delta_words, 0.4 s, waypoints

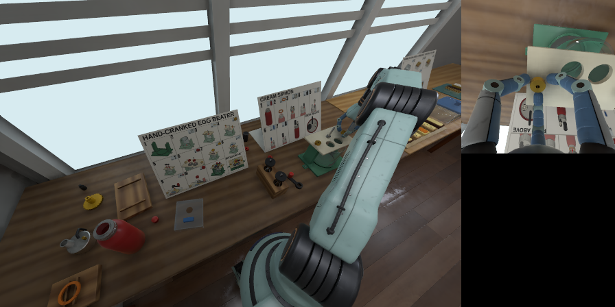R 565 511 571, 0 100 0, -100 0 1, 33, tips 0 -24 147, 21 12 147, -21 12 147. Base. Head -25 50. Camera 666, 0 76 64, 100 0 0

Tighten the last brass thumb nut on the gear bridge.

R right 0 ccw 41 close 25t500505500i493496500m507495500 B500500500 E501500
